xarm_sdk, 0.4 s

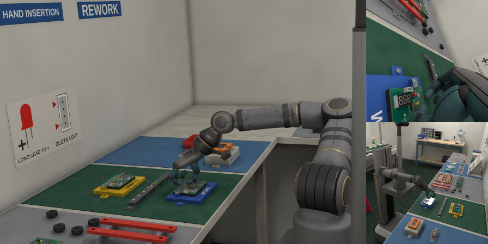R 490 -110 34, 20 -8 -98, 70 70 9, 5, tips 14 27 91, 15 52 92, 5 37 62. Camera -210 995 527, 51 -83 -23, -86 -51 -7
arm.set_servo_cartesian([490.0, -110.3, 33.7, 174.7, 11.3, 133.9])
arm.set_gripper_position(49)
arm.move_thumb(14.4, 27.1, 90.6)
arm.move_index(14.8, 52.0, 92.0)
arm.move_middle(5.1, 36.8, 62.2)

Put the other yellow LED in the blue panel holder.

arm.set_servo_cartesian([523.8, -107.7, 39.8, 176.5, 10.6, 103.7])
arm.set_gripper_position(47)
arm.move_thumb(14.5, 27.1, 90.6)
arm.move_index(14.6, 51.3, 91.8)
arm.move_middle(5.0, 36.9, 62.4)
